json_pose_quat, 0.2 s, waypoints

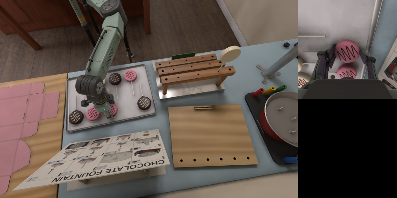R 892 65 22, 0 -1 -100, 100 6 0, 68. Base. Camera 1156 245 694, -40 2 -92, 14 99 -4
{"arm": {"position": [0.892, 0.065, 0.022], "rotation": [0.002, 0.685, 0.729, -0.002], "gripper": 0.068}, "base": [0.000, 0.000, 0.000]}

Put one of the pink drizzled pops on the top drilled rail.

{"arm": {"position": [0.892, 0.064, 0.022], "gripper": 0.062}}
